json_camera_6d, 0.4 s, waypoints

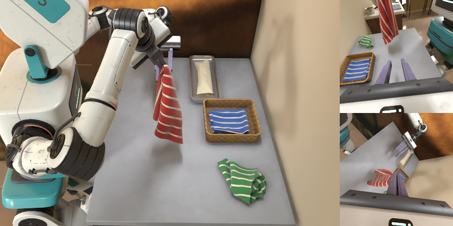R -30 -148 963, 21 18 96, 75 -66 -4, 2. L -24 -132 1273, -1 99 -16, -100 -1 0, 35. Base. Camera 938, 0 -73 -68
{"right": {"position": [-0.030, -0.148, 0.963], "rotation": [-0.629, -0.727, 0.276, 0.747, -0.663, -0.043], "gripper": 0.002}, "left": {"position": [-0.024, -0.132, 1.273], "rotation": [-0.002, -0.160, -0.987, -1.000, -0.006, 0.003], "gripper": 0.035}, "base": [0.000, 0.000, 0.000]}

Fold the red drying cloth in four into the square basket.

{"right": {"position": [-0.029, -0.147, 0.966], "rotation": [-0.781, -0.554, 0.288, 0.591, -0.805, 0.055], "gripper": 0.001}, "left": {"position": [-0.028, -0.126, 1.270], "rotation": [-0.002, -0.216, -0.976, -1.000, -0.005, 0.003], "gripper": 0.041}, "base": [0.000, 0.000, 0.000]}
